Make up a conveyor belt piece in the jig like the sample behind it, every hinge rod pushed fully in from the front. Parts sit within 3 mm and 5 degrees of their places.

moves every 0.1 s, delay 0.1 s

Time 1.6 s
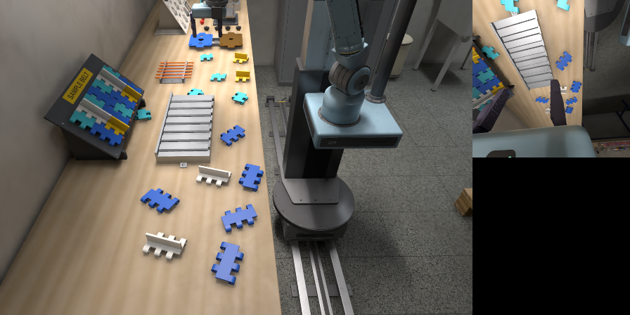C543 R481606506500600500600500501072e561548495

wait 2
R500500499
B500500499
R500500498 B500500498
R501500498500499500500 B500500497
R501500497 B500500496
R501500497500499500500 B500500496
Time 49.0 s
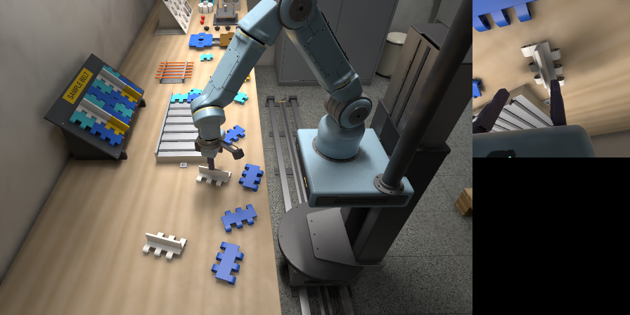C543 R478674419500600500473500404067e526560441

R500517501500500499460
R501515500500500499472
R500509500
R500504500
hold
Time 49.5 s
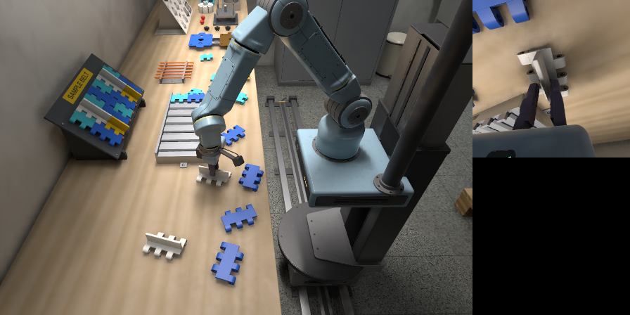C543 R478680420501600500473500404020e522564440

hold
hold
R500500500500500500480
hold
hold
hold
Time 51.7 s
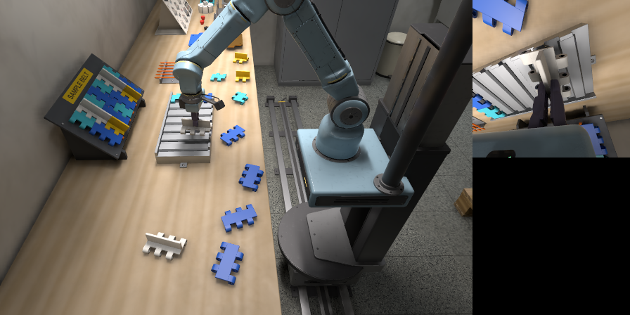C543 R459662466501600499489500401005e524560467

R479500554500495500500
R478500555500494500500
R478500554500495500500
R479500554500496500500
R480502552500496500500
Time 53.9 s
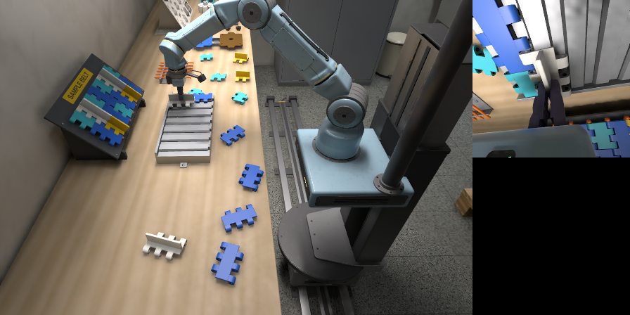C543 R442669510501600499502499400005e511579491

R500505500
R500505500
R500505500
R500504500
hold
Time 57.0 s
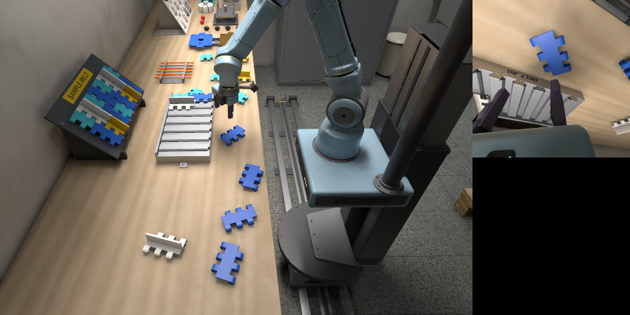C543 R494666471499600500564500423072e544550474

R518530487500493499500
R508525494500497500500
R502515499
hold
R499501500
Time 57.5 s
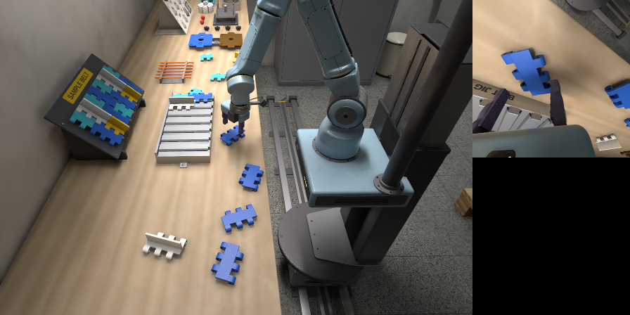C543 R499677467500600500569500428072e537553473

hold
hold
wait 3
R500500501
hold
hold
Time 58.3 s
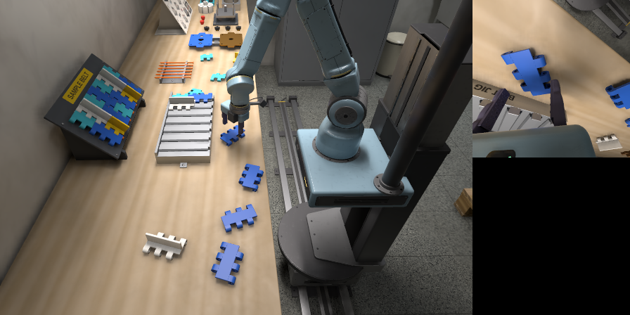C543 R499677467500600500569500428072e537553473

hold
R500505501
R500510501500499499500
R500515501
R500517501
R500515500
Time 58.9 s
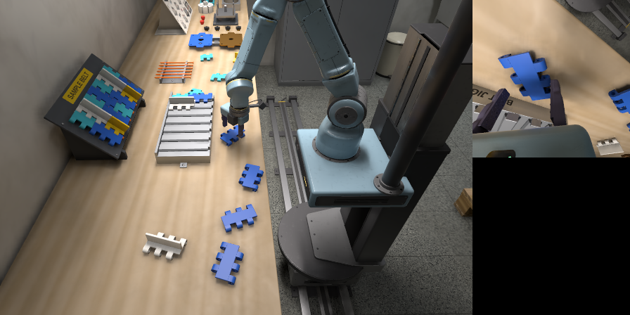C543 R499681468501600500570499428072e531556474

R500510500
hold
hold
hold
R500500500500499500489
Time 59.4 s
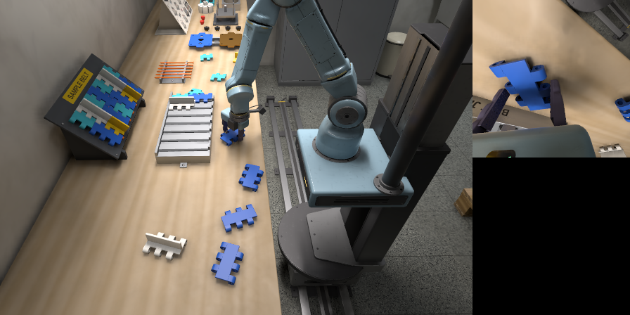C543 R499685468501600500570499428072e528558473

hold
hold
hold
hold
R500500500500500500494
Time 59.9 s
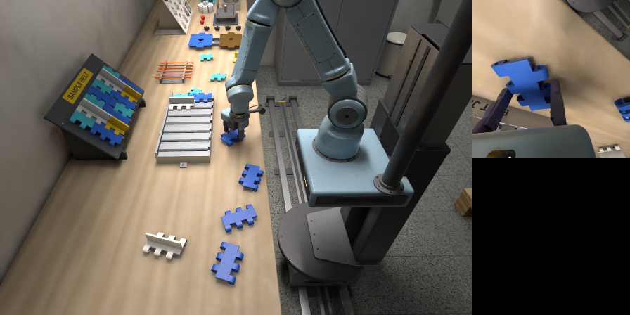C543 R499685468501600500570499429065e528558474

hold
hold
R500487500
R499471501500502500500
R491458505500509500500
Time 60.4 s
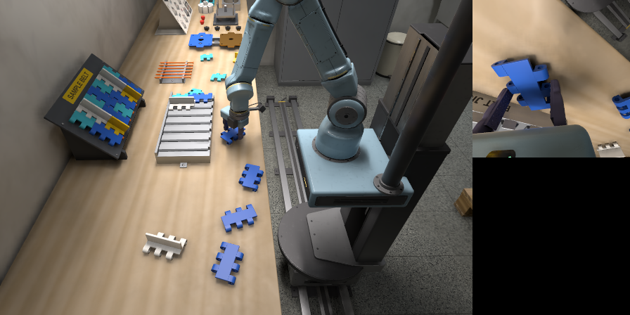C543 R499679468501600500570500428065e534554474

R479453511500517499500
R464464520500524499500
R452481527500528500500
R446495530499529500500
R445499530500528500500
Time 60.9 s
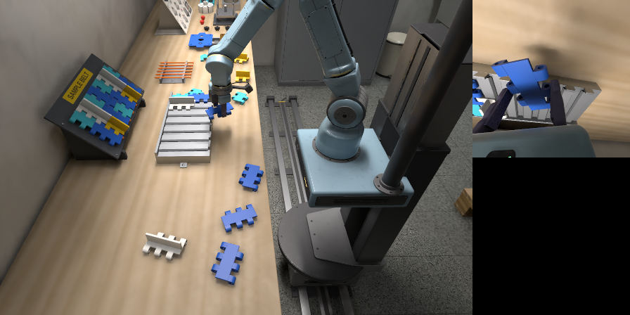C543 R478664479501600499532499405065e535554477

R448505529501525500500
R454511525501520501500
R472515516500512501500
R489516507
R497511502
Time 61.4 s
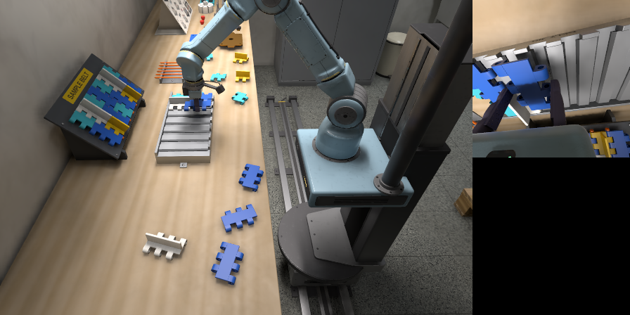C543 R459670490501600499502499400065e520566481

R499504500500500500500
hold
hold
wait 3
R501501500
R501503501
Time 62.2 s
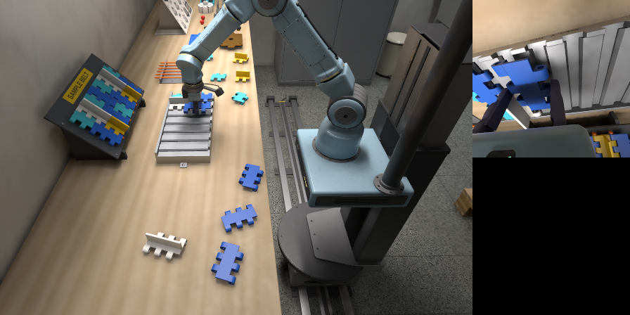C543 R459671490501600499502499400065e520566481

R501504502501499500500
R501505501
R500505500
R499505500
R499505500
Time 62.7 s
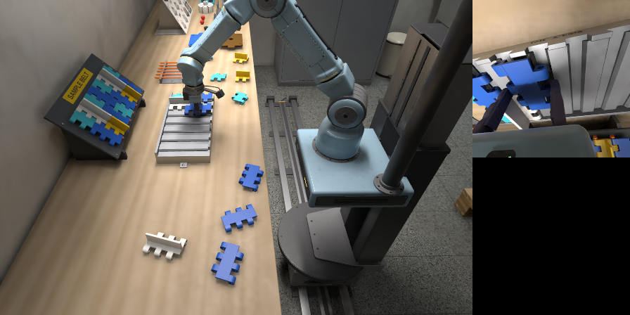C543 R459674491501600500503500400065e518567482

R500505500
R500505500
R500505500
hold
R500501500
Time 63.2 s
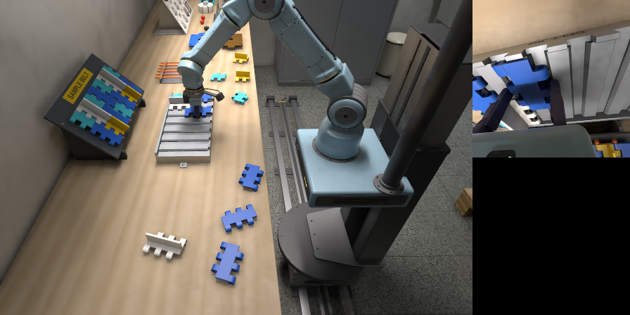C543 R459676490501600500503500400065e517568482

hold
hold
R500500500500500500510
hold
hold
hold
